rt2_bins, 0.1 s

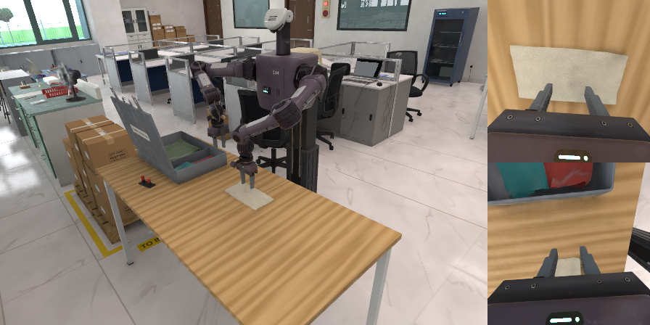R 345 -202 991, 0 1 -100, -100 0 0, 40. L 366 49 869, 0 0 -100, 0 -100 0, 59. Base. Camera 1232 1124 1674, -56 -70 -44, -77 64 -5

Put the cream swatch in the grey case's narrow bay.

0 128 128 128 128 128 128 162 128 128 119 128 128 128 119 128 128 128
